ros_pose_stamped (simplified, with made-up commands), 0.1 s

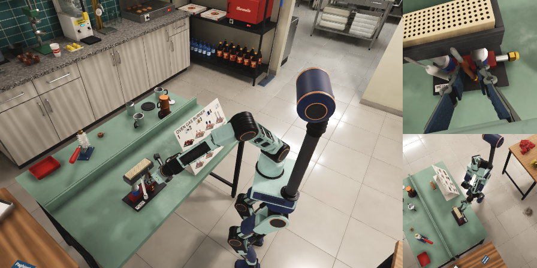R 615 235 120, 62 -15 -77, -25 -97 -1, 25. Base. Camera 124 978 1199, 21 -72 -66, -96 -29 1
pose: {position: {x: 0.6152, y: 0.2349, z: 0.1195}, orientation: {x: 0.934, y: -0.122, z: 0.334, w: 0.036}}
gripper: {position: 0.0249}
base: {forward: 0.0000, left: 0.0000, turn_left: 0.000}

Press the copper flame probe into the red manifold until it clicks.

pose: {position: {x: 0.6026, y: 0.2382, z: 0.1257}, orientation: {x: 0.934, y: -0.122, z: 0.334, w: 0.036}}
base: {forward: 0.0000, left: 0.0001, turn_left: 0.000}
